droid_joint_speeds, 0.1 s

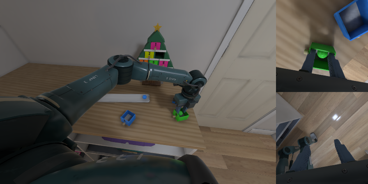R joints 19 125 -41 134 105 -56 36, 248 -420 118, -1 0 -100, -26 -97 1, 60. L joints 85 4 -99 68 -91 79 -76, 506 -26 37, 0 0 -100, 64 -77 0, 31. Torso joints 404. Base. Head 26 43. Camera 104 36 488, 66 32 -68, 44 -90 0

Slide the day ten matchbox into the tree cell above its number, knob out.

[0.00, 0.00, -0.01, 0.00, 0.00, 0.00, 0.00, 0.46, -0.02, 0.00, -0.01, -0.01, -0.01, -0.02, 0.00, 0.72, 0.000, 0.000, 0.000, 0.00, 0.00, 0.00]
